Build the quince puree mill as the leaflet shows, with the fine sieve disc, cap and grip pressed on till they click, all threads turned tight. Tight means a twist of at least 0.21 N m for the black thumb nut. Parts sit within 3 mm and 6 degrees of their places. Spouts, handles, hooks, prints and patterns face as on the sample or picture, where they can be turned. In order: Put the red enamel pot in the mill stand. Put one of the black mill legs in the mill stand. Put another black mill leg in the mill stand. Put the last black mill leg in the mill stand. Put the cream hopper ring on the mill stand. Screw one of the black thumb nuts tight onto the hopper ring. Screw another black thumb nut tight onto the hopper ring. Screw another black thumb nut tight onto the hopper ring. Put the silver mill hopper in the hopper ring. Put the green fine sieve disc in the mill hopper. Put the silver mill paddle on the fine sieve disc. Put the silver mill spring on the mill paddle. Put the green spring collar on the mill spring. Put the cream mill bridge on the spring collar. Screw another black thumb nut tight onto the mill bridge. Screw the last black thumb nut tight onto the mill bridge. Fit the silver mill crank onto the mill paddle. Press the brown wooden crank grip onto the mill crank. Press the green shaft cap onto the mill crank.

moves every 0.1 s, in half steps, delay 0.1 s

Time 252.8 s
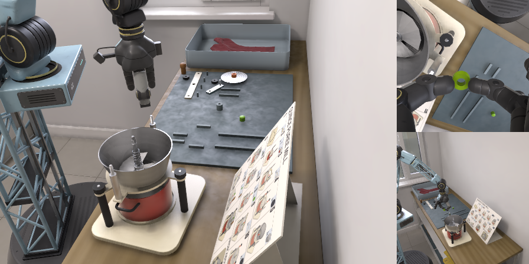C533 R454613468500600502475498597018t500476658i530599675m500517660r470594676e385469522

R493494416497462500500
R493494419500464500500
R494496441500474500500
R498498467499486498500e500504479
R500500484497492500500e490500479
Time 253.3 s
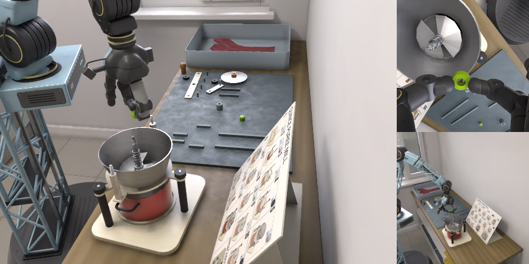C533 R452611448500600502446498584018t500476658i530599675m500517660r470594676e391471515

R498498483497494500500e486500475
R498500483500492500500e485502473
R498500483500492500500e482502470
R498498483500492500500e481502469
R498498483500492500500e481502469
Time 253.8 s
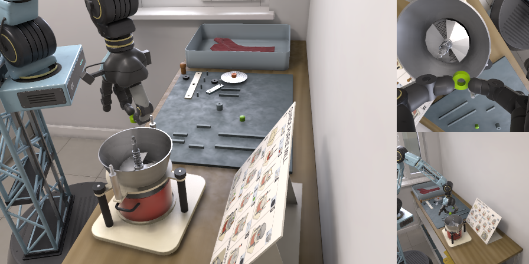C533 R452611444500600501440499580018t500476658i530599675m500517660r470594676e388471508

R498498483500492500500e479502470
R498498483500492497500e478504469
R499498480500492497500e478504466
R499500480500492500500e479506463
R499502480500492500500e477508462
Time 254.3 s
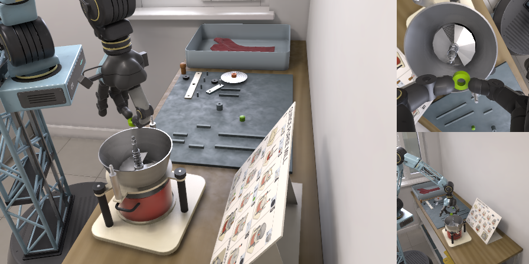C533 R452610439501600501434500576018t500476658i530599675m500517660r470594676e382472500

R497502481500490500500e477508462
R497500479500490500500e479508463
R499502480500492500500e481508466
R499512487e489510472
R499516493502498499500
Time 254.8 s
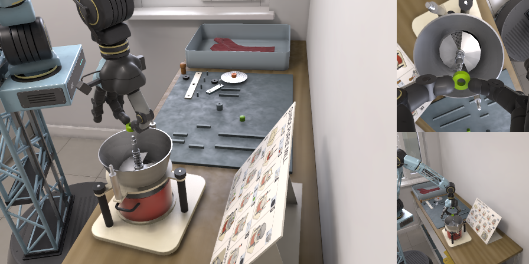C533 R451611433500600501429499570018t500476658i530599675m500517660r470594676e377474490

R500510500500498500500
R500504500
hold
hold
hold
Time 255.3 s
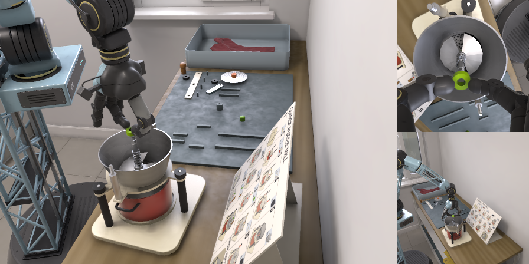C533 R451613433500600501428499569018t500476658i530599675m500517660r470594676e377475488

R500504500497500500500
R500508500
R500512500498500501500
R500512500
R502512499
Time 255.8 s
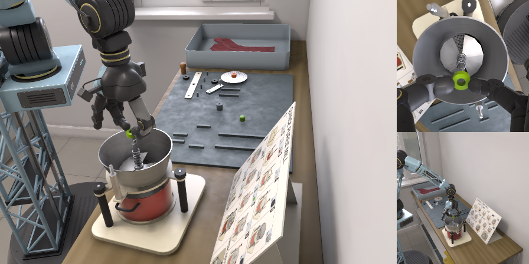C533 R451615433500600500428500569018t500476658i530599675m500517660r470594676e377475488

R500510500
R500510500
R500510500
R500512500
R500512500e497506484
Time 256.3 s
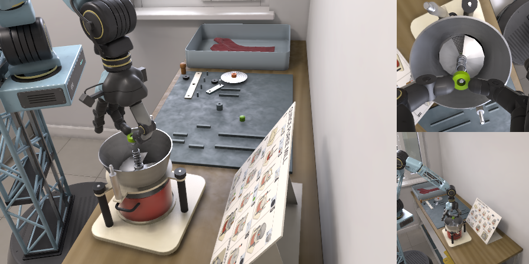C533 R451617432499600499428500569018t500476658i530599675m500517660r470594676e379476486

R500512500e491506481
R500510500e494506484
R500510500
R500512500
R498512501
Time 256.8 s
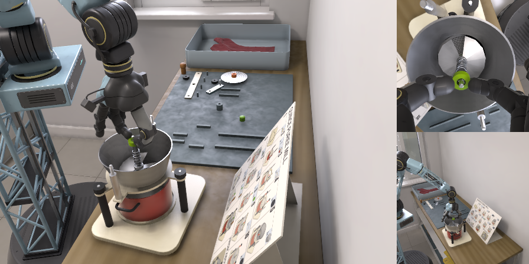C533 R451620432499600499427500569018t500476658i530599675m500517660r470594676e378478482

R498512501
R500510500
R500512500
R500512500e498506486
R501510502e494506484
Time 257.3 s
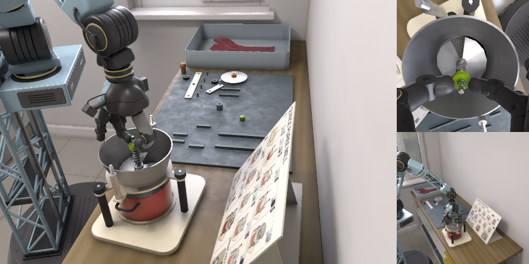C533 R451624432499600500428500569018t500476658i530599675m500517660r470594676e379479481

R500508500e493506485
R500506500e494504490
hold
hold
Rt500505498m500491496
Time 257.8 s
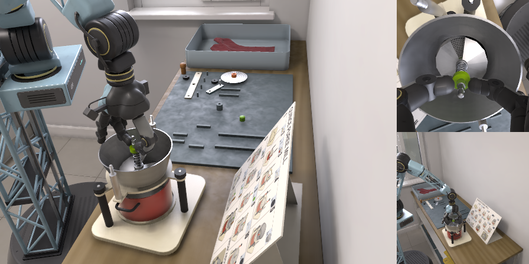C533 R451625432499600499427500569018t500476658i530599675m500517660r470594676e377480478

Rt500502499m500497498
Rt500499500m500501500
hold
Rt500498500m500501500
Rm500502500
Rt500496500m500503500
Rt500494500i500507496m500508500r500509496
Rt500493500i500515491m500509500r500519490
Rt500496500i500520487r500520488
Ri500518487r500516489
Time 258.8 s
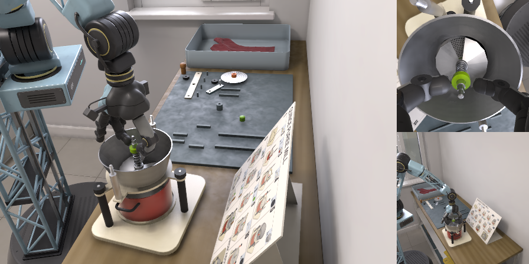C533 R451626432499600499428500569033t500470658i530608670m500526660r470607671e377480477

Ri500510492r500512491
R500498500i500507494r500510492
R500490500t500501500r500507494
R500476500i500503497
R500454503r500502498
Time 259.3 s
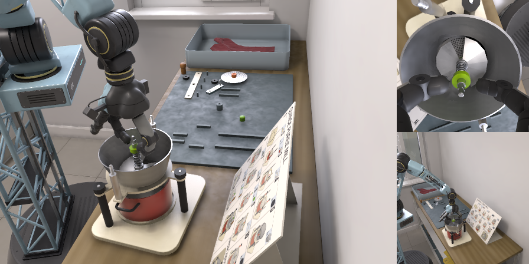C533 R451624432499600499428500569036t500469658i530624658m500528660r470623658e377480478

R500440506i500501499
R503446519
R507464539500496500500
R514484568500494500500
R516496592501492502500
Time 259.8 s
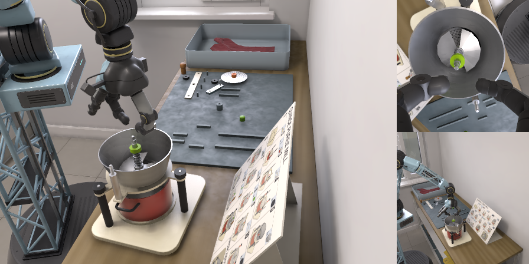C533 R452613438500600499426500568035t500469658i530625657m500528660r470624657e374475487

R519504608501490502500
R522508614500488500500
R520514615502488499500
R520518615503490500500
R520524612503490500500
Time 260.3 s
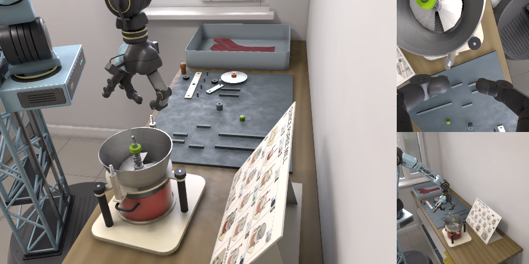C533 R457615466500600499421500561035t500469658i530625657m500528660r470624657e376471499

R520530612502488499500
R519536611502488499500
R519538611503490500500
R521538609501490502500
R521536609500490500500e541510496
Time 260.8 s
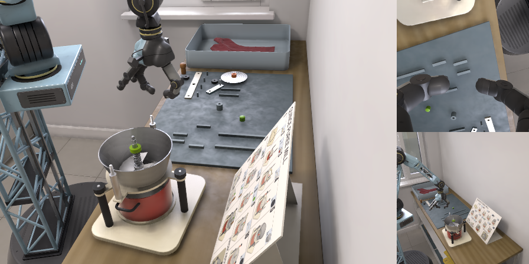C533 R462623495499600499415500553035t500469658i530625657m500528660r470624657e382471504

R519536611502488499500
R519536608502490499500
R519536611503490500500
R519538611503490500500
R519538608502488499500
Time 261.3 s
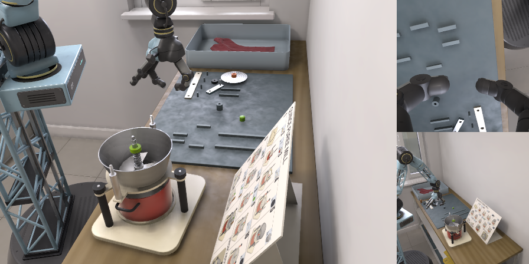C533 R467633524499600499411500545035t500469658i530625657m500528660r470624657e395474504

R521538609502488499500
R520536612502490499500
R518536609500490500500
R518536609500490500500
R519538611503490500500
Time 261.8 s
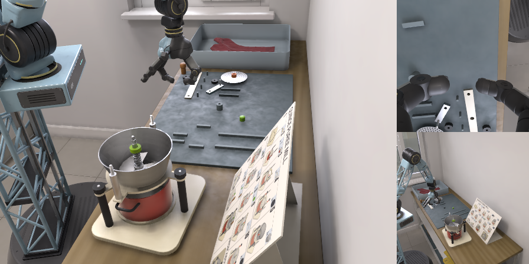C533 R472643552499600499407500536035t500469658i530625657m500528660r470624657e414481511

R521538609503490500500
R519536608502488499500
R519536611502488499500
R519536611502490499500
R519538608502490499500
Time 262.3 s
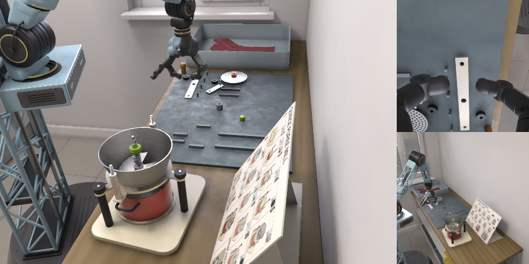C533 R478652581499600500404499527035t500469658i530625657m500528660r470624657e432490525

R518536603502490499500
R515532590502490499500
R512530572
R507528544502496499500
R504524520
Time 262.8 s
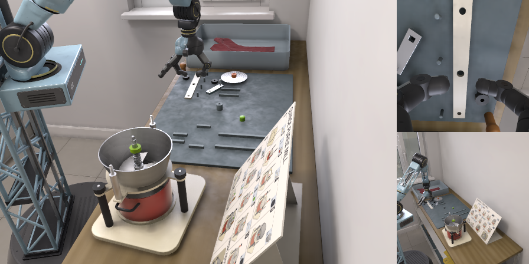C533 R482661604499600500402499520035t500469658i530625657m500528660r470624657e445501540

R501512504
hold
hold
hold
hold
hold
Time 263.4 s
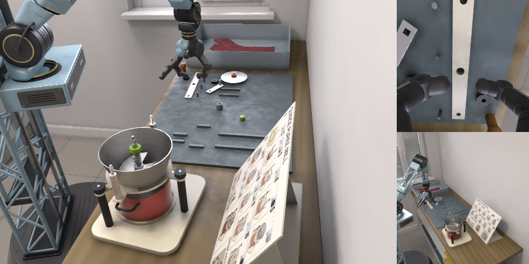C533 R482664605500600501402500519035t500469658i530625657m500528660r470624657e447504543

R502508499499500498500
R502516499
R502526499
R502532499t500502500m500498500
R502530499t500505500m500495500
R500522500
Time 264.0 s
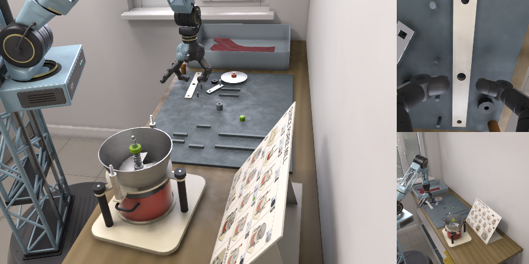C533 R482669605500600500402500519035t500470658i530625657m500528660r470624657e449506545

Rt500504500m500495500
R500502500t500503500m500495500
Rt500503500m500495500
Rt500503500m500495500
Rt500498500m500495500
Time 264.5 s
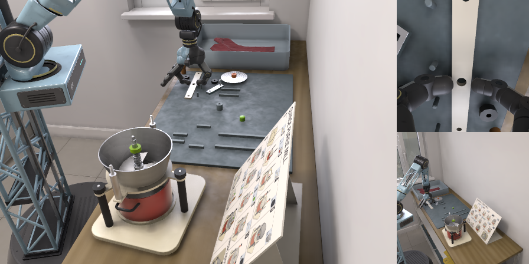C533 R483672605500600500402500519022t500475658i530625657m500521660r470624657e450508546

Rt500501499m500497499r500500501
Rt500502498i500496504m500496497r500496504
Rt500505498i500494505m500495497r500493506
Rr500495504
Ri500496503r500498502
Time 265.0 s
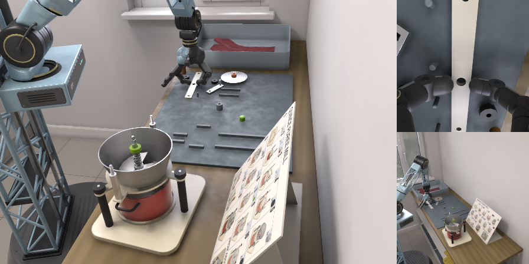C533 R483671605500600500402500519020t500475658i530621661m500519660r470619662e450508546

Rt500505498i500495504m500494498r500501499
Ri500494505m500493497r500501499
Rt500506498i500493505m500492497
Rt500506497i500496503m500491496r500500499
hold
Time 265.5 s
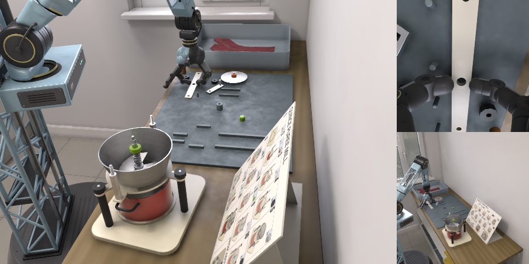C533 R483671605500600500402500519020t500475658i530612667m500519660r470613667e450508546

Rt500507496i500497502m500489495r500501499
R499500498
R499490498t500508496i500496502m500488494r500503498
R500478497t500509496i500496502m500487494r500502498
R499456490500506500500i500495503m500486494r500502499
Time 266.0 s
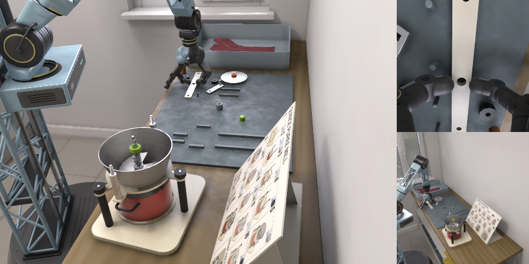C533 R482670605500600500402500519020t500475658i530608670m500519660r470610669e450508546

R495442476500514500500t500510495i500493504m500485493
R490442455500524500500i500493504r500501499
R489456438500532500500t500511494i500494503m500484491r500501499
R489466430498538501500i500495502r500500499
R488470428498538501500
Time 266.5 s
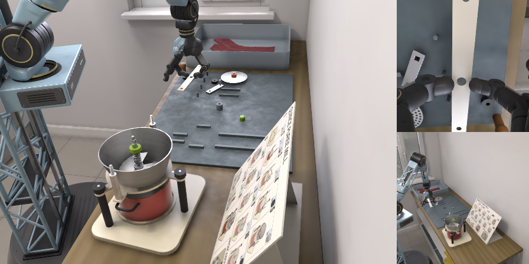C533 R481658594501600500407501538020t500476658i530600674m500519661r470606672e441497539

R487472430500538500500i500496502r500503498
R488472428500538500500
R487472427500538500500
R487472427500538503500
R488472428500540503500
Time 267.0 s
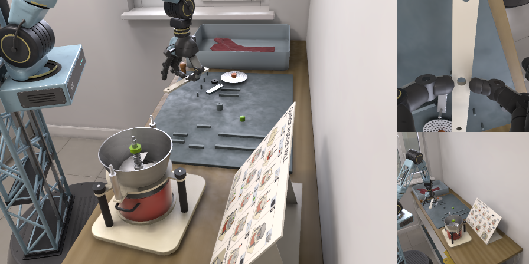C533 R477651576501600500426501567020t500476658i530595676m500519661r470605672e429488531

R488472428498540501500
R487472430500538500500
R487472430500538500500
R490470427500538500500
R488472428498538501500
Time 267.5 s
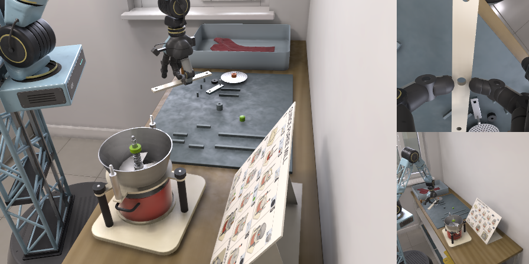C533 R474644557501600500454500589020t500476658i530595676m500519661r470605672e417481524

R487472430498538501500
R488472428498538501500
R488472428498538501500
R487472430500538500500
R488472428500538500500
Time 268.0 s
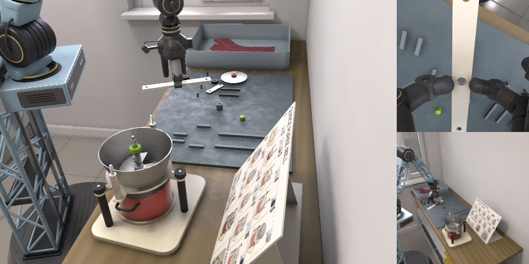C533 R471636539500600500487500599020t500476658i530595676m500519661r470605672e405475521

R488470428498538501500
R488470428498538501500
R488472428500540500500
R487472430500540500500
R488472428498538501500
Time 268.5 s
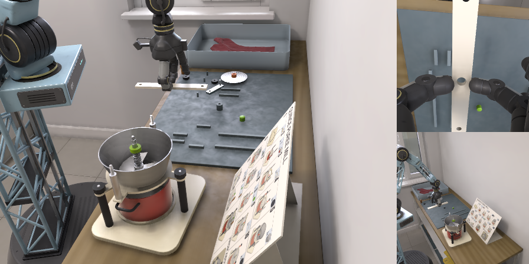C533 R467629520500600501523499597020t500476658i530595676m500519661r470605672e394471519

R488472428498538501500
R488472428498538501500
R487472430500538500500
R487472430500538500500
R485472428498538501500
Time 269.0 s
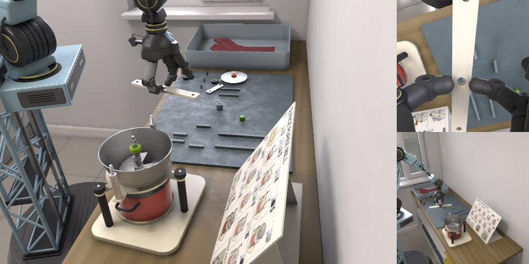C533 R464622502500600501554499584020t500476658i530595676m500519661r470605672e387469518

R488472428497538500500
R488474428498538501500
R488476428498538501500
R488478428498538501500
R488480428500540500500
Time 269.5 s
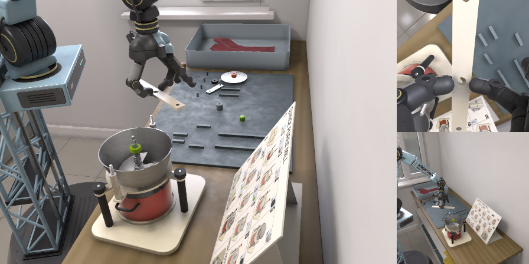C533 R461615483500600500580500560020t500476658i530595676m500519661r470605672e383469517

R487484430500538500500
R488486428500538500500
R487488430498538501500
R487488430498538501500
R487490430497538500500
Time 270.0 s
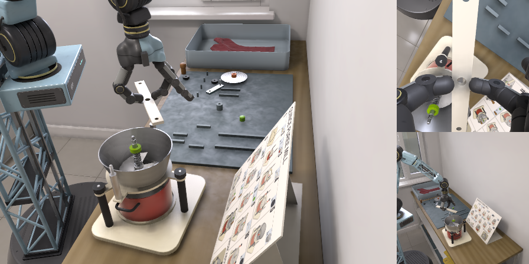C533 R457612465500600500596500529020t500476658i530595676m500519661r470605672e383469514

R488492428499538498500
R488494431500538500500
R488494428500538500500
R488492428498538501500
R487492430498538501500
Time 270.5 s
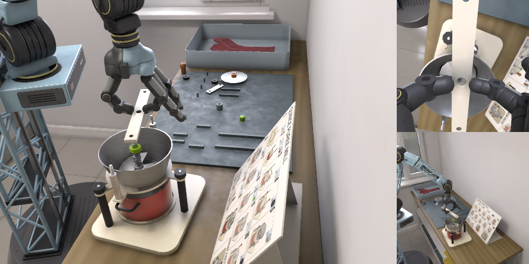C533 R454610446500600500600500494020t500476658i530595676m500519661r470605672e385471508

R488496434498536501500
R490500443499532498500
R493508461499522498500
R496514483
R500512494498502501500
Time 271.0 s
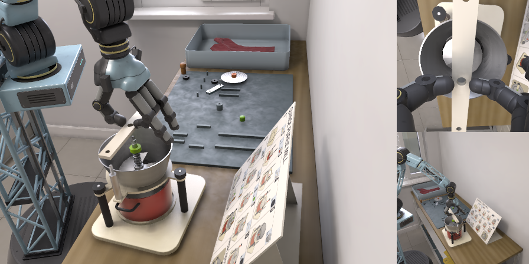C533 R452610432500600500595500468020t500476658i530595676m500519661r470605672e389473502

R500504500
hold
hold
R500500500
R500504500500500497500
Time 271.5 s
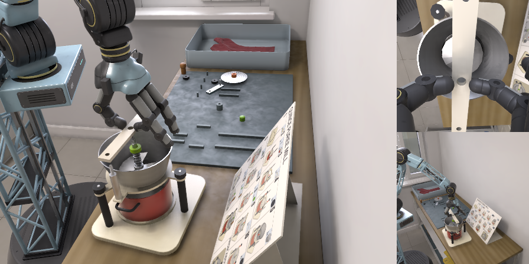C533 R452611432500600500595500468020t500476658i530595676m500519661r470605672e390474501

R500508500
R498508501
R500510500499500498500
R500510500e495502491
R497512500500500497500e496502490
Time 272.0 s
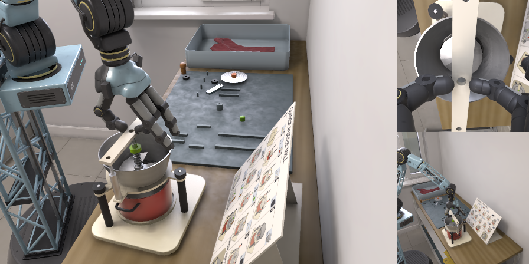C533 R452614432501600499595499468020t500476658i530595676m500519661r470605672e390474501

R499510498e501502492
R500510500e503504495
R501510502
R500510500
R500510500
